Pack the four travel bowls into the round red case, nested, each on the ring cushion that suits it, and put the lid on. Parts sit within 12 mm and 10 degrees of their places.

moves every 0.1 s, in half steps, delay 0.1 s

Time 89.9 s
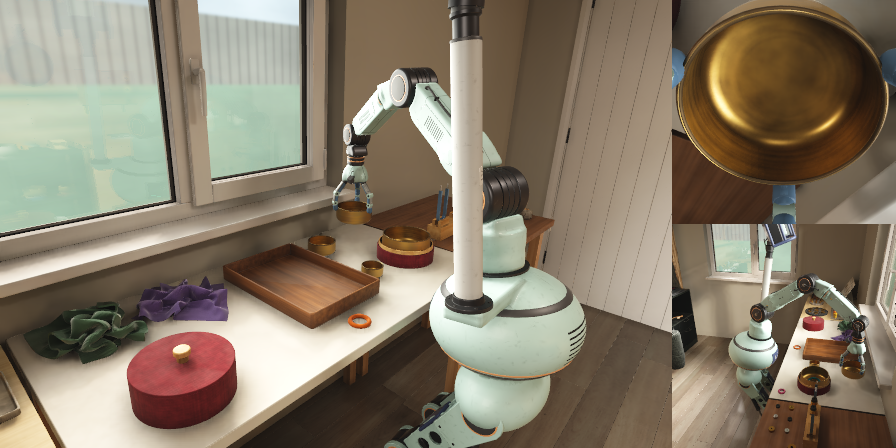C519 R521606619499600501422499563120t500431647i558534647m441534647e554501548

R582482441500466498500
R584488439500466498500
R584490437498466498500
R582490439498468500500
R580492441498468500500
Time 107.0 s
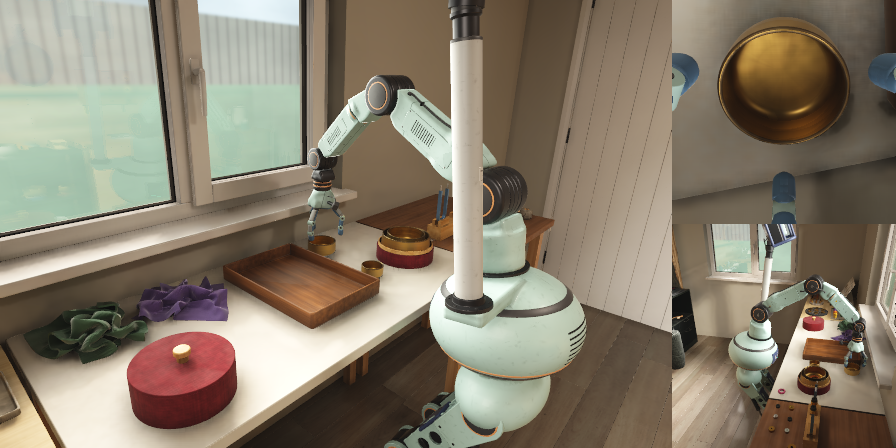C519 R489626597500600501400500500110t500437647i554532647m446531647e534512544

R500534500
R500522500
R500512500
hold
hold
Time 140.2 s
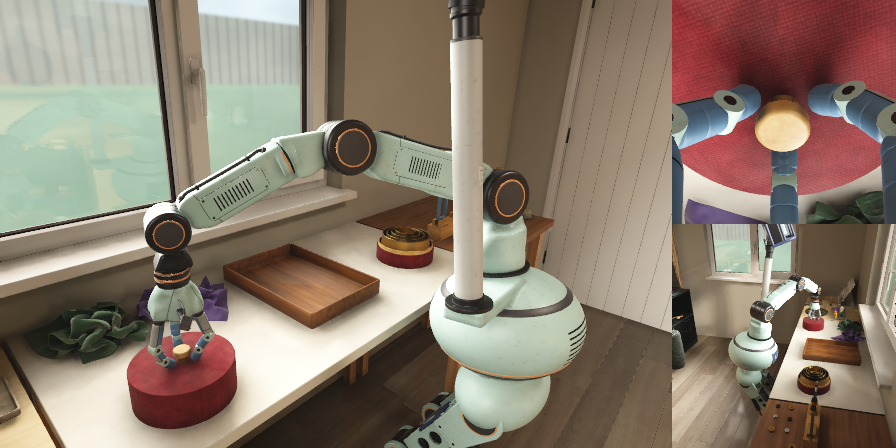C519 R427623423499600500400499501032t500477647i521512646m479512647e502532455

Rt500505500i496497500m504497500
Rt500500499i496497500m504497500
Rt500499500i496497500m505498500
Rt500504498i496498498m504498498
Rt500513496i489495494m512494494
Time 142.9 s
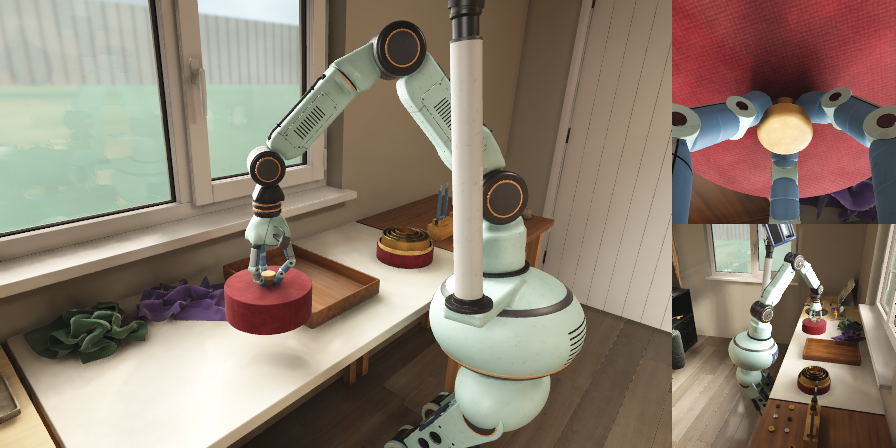C519 R467605472499600500400499500018t500483646i514509645m485509646e533485487

R567490585
R570490587
R570488587
R569488585
R570488587
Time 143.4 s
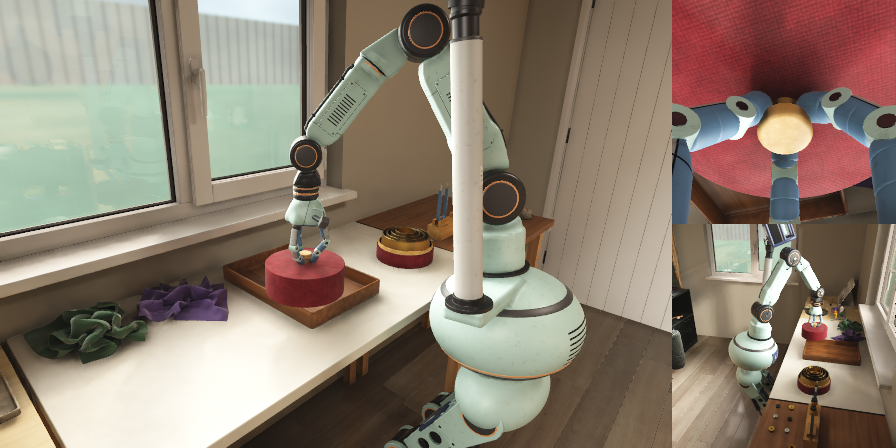C519 R486603496499600500400499500018t500483646i514509645m485509646e547477496

R568488587
R568488587
R570488587
R570488587i483486488m517486488
R568490587
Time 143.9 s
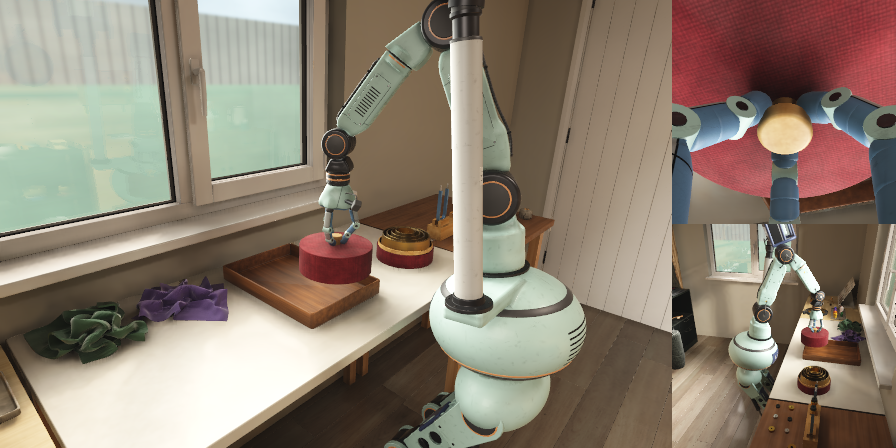C519 R503600517499600500400499501018t500483646i514509645m485509646e558474500

R568490587
R570488587
R568488587
R568488589
R568488589
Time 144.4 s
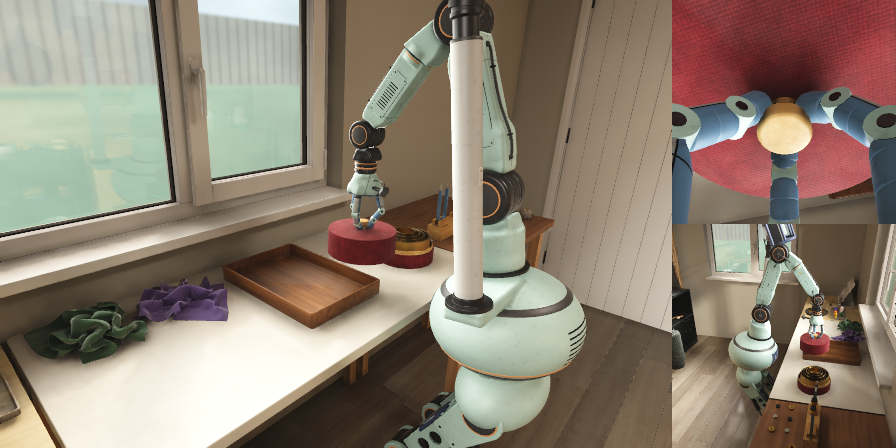C519 R523598543499600500400499500018t500483646i514509645m485509645e567472503

R570488591
R570488589
R568488589
R568490589
R568490589
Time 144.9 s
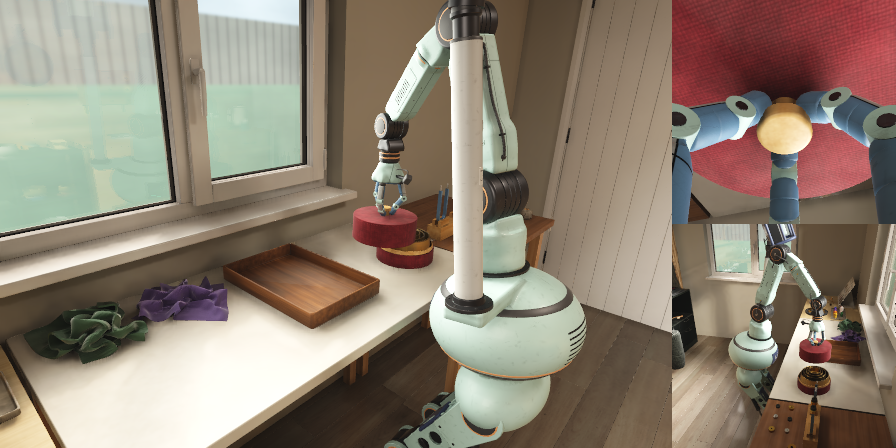C519 R542595566499600500400499500018t500483646i514509645m485509645e569473511

R568490587
R561494582
R552500571m516485489
R538506550
R523510532
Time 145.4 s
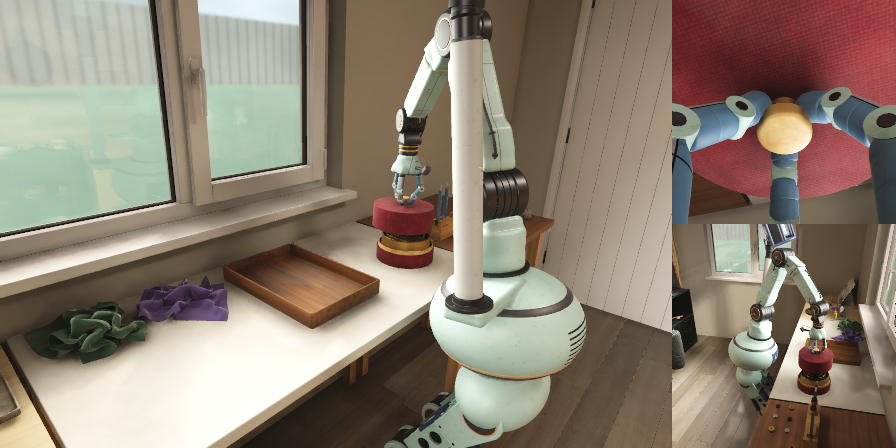C519 R557593586500600500400500500018t500483646i514509645m485509645e571476520

R510506517
R503502506
hold
hold
R500510500500500498500i484486489m516486489
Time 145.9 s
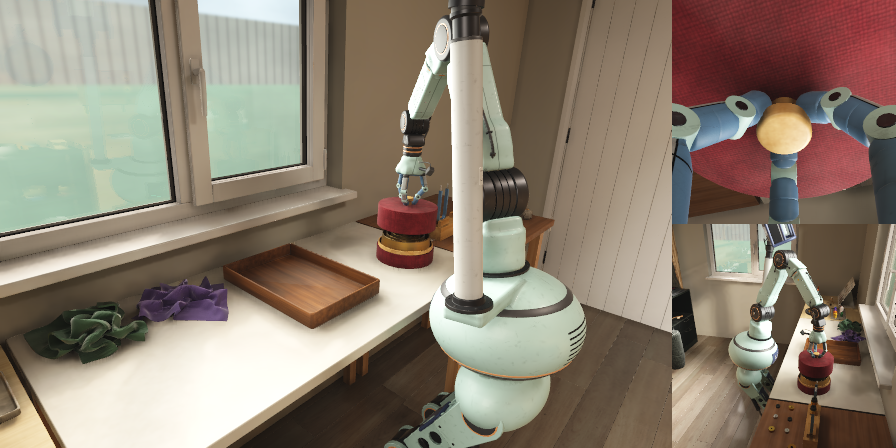C519 R560595590500600501400500500018t500482646i514509645m485508645e571478524

R498524500500498496500
R498538502500498496500
R500548500498500496500
R500548500
R500544500
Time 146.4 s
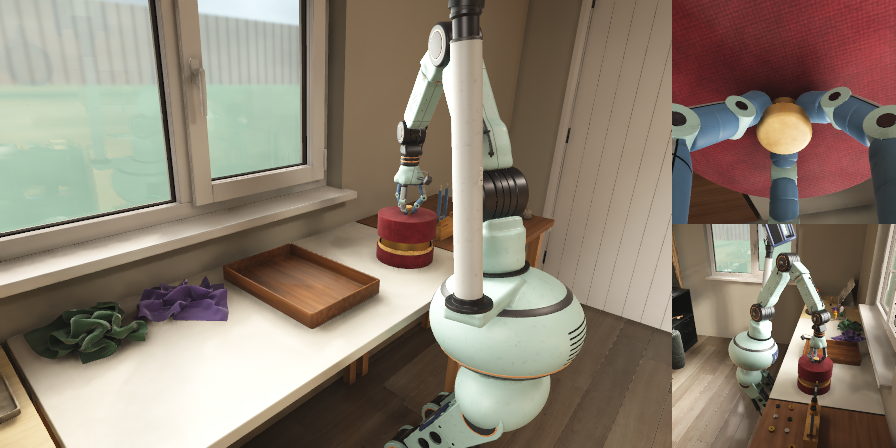C519 R560605591503600499400503500018t500482646i514509645m485508645e569482531

R500536500
R500528498
R500522498
R500516500
hold
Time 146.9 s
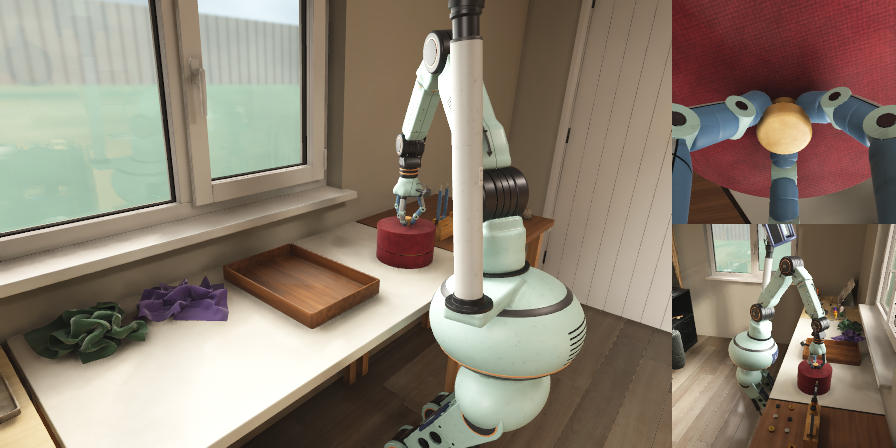C519 R560613591503600499400503500018t500482646i515508645m485508645e568485535

hold
R500504500t500512494i488489492m512490493
Rt500504498i496496498m504496498
Rt500499500i501501500m499500500
Rt500497500i503502500m497502500
Rt500495500i504503500m495503500
Rt500487500i512507501m488507501
Rt500485501i514508502m486508502
Rt500486501i515508502m485508502
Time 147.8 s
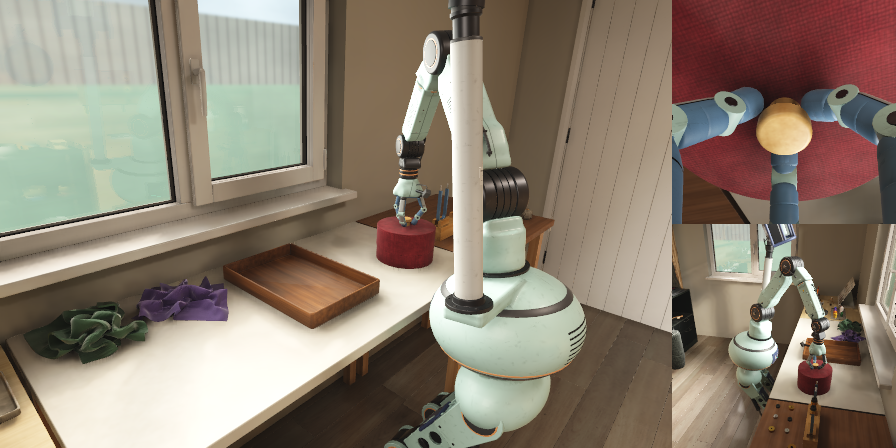C519 R560613591503600500400503500037t500471646i522513645m479512644e568485535

Rt500495501i512507502m487507503
Rt500502501i510505502m489506503
hold
hold
Ri504502502m493504503
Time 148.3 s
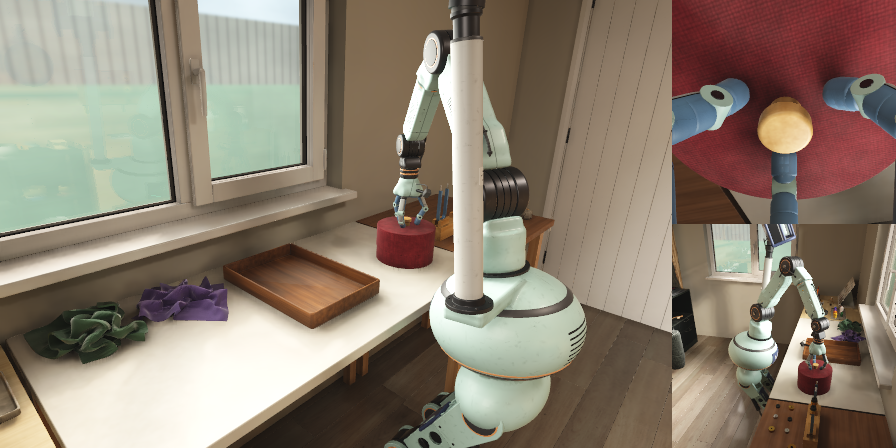C519 R560612591503600500400503500051t500468647i531518646m471517646e568485535

Ri502501502
Rm494503503
Ri501500502
R500506500i500500502m495503503
R500496500i500499501m495502502
R500484500i499499501m496502502
R500460500i498498499m499501500
R500438498i497498499m504498499
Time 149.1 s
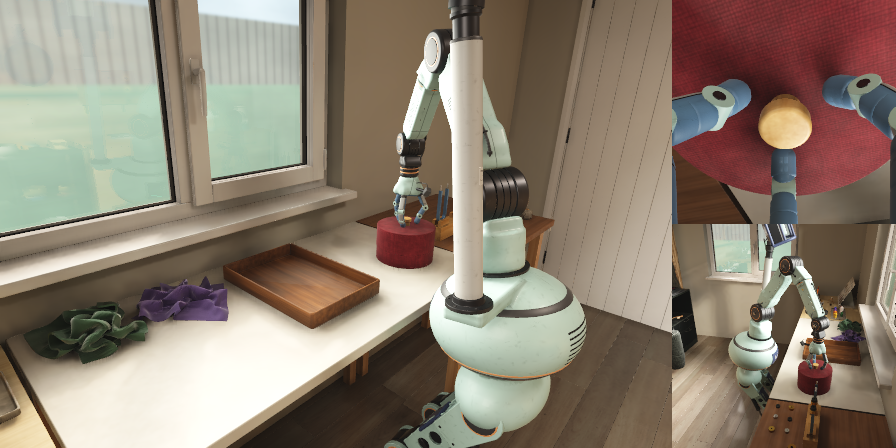C519 R560610591503600499400503500053t500469647i530517648m467519649e569483532

R501422492m506497498
R504416483i498499499
R507428471
R508444463
R507464467
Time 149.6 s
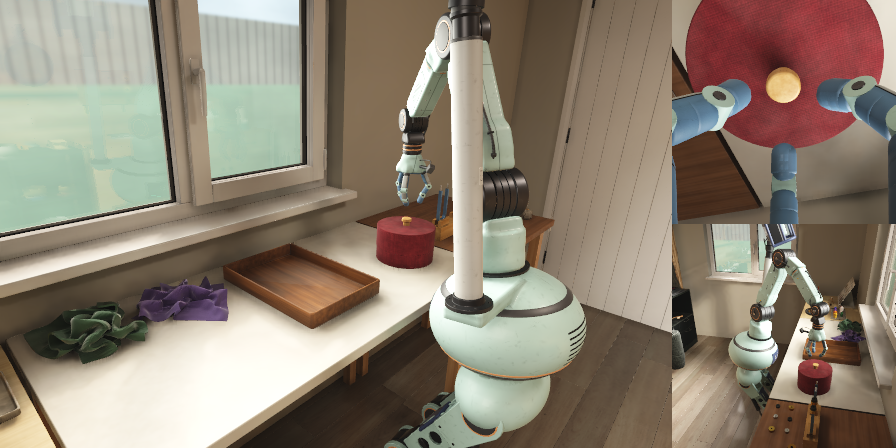C519 R562590586503600500400503500047t500469647i527515647m473516647e572475517

R503480475
R503492488
hold
hold
hold
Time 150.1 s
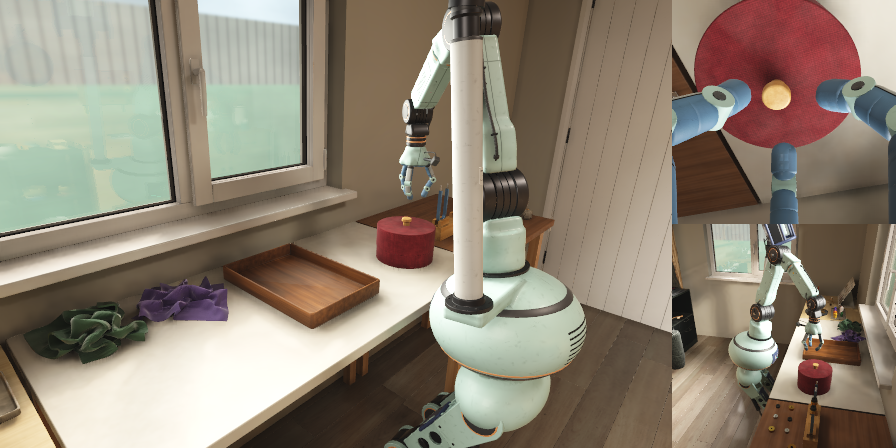C519 R563586581503600500400503500046t500469647i527515647m473516647e573473513

hold
hold
hold
hold
hold
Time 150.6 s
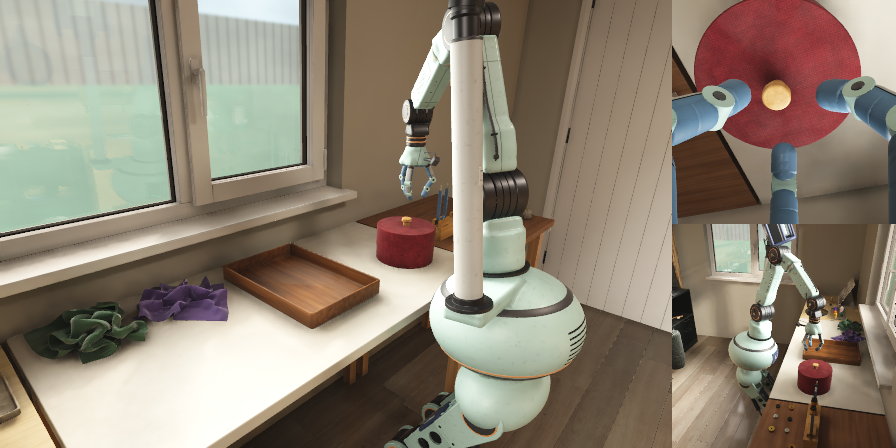C519 R563586581503600499400503500046t500469647i527515647m473516647e573473513

hold
hold
hold
hold
hold
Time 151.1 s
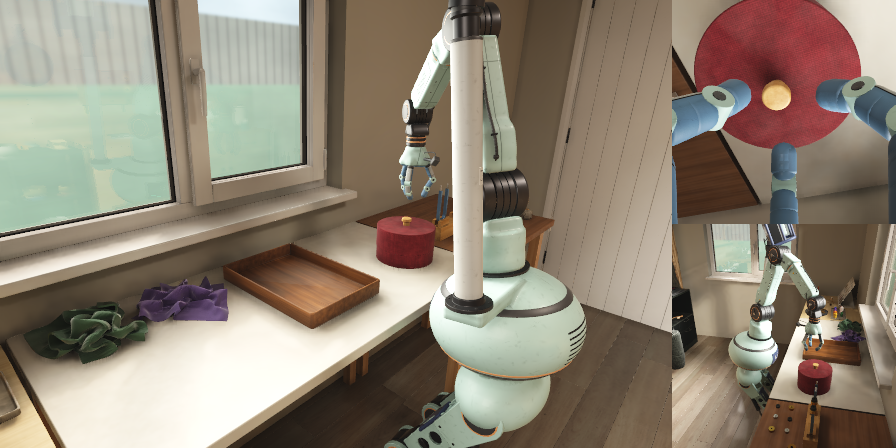C519 R562586581503600499400503500046t500469647i527515647m473516647e573473513

done
